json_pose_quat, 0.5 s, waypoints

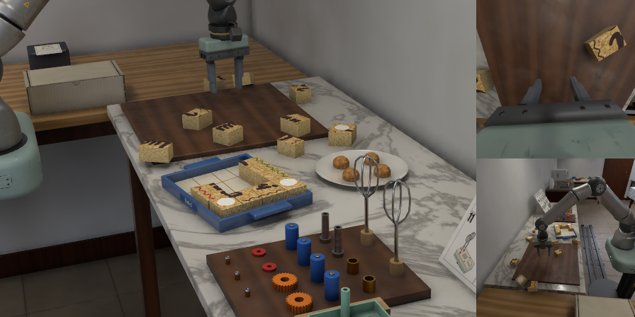R 602 173 878, 0 0 -100, -99 -15 0, 57. Base. Camera 112 -1575 1441, 26 89 -38, 95 -30 -5
{"arm": {"position": [0.602, 0.173, 0.878], "rotation": [0.003, 0.758, -0.652, -0.001], "gripper": 0.057}, "base": [0.000, 0.000, 0.000]}

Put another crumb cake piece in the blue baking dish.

{"arm": {"position": [0.629, 0.373, 0.870], "rotation": [0.001, 0.744, -0.669, 0.000]}}
